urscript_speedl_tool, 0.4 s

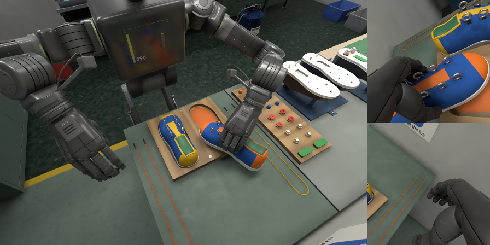R -190 383 205, 14 98 10, 59 0 -80, 75, tips 15 2 124, 21 92 125, 4 92 125, -13 92 122, -27 93 108. L 138 518 325, 1 100 -3, 68 1 74, 57, tips 14 -13 124, 20 -86 125, 4 -84 125, -13 -85 121, -27 -82 110. Base. Camera 604, -3 80 61, 100 4 0

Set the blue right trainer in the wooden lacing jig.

speedl(in_tool([0.000, 0.000, 0.000, 0.00, 0.00, 0.00]), a=5) # right
rq_move(54) # right
set_thumb([0.000, 0.000, 0.000]) # right
set_index([0.000, 0.000, 0.000]) # right
set_middle([0.000, 0.000, 0.000]) # right
set_ring([0.000, 0.000, 0.000]) # right
set_little([0.000, 0.000, 0.000]) # right
speedl(in_tool([0.195, 0.066, -0.006, -0.01, -0.03, 0.80]), a=5) # left
rq_move(143) # left
set_thumb([0.000, 0.000, 0.000]) # left
set_index([0.000, 0.000, 0.000]) # left
set_middle([0.000, 0.000, 0.000]) # left
set_ring([0.000, 0.000, 0.000]) # left
set_little([0.000, 0.000, 0.000]) # left
set_base([0.000, 0.000, 0.000])
